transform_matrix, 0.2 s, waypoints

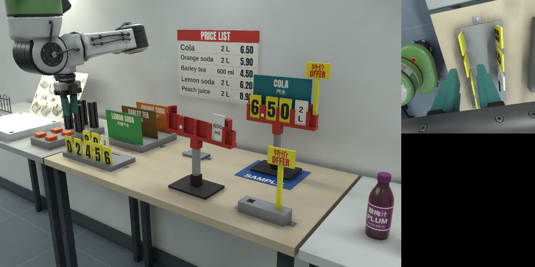R 598 368 1016, 0 0 -100, 100 9 0, 28. Base. Camera -177 -1060 1389, 70 65 -30, 67 -74 -2
matrix: -0.090 0.996 -0.002 0.598 0.996 0.090 0.000 0.368 0.000 -0.002 -1.000 1.016; gripper: 0.028
base: 0.000 0.000 0.000

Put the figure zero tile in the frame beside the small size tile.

matrix: -0.090 0.996 -0.002 0.588 0.996 0.090 0.005 0.387 0.005 -0.001 -1.000 0.971
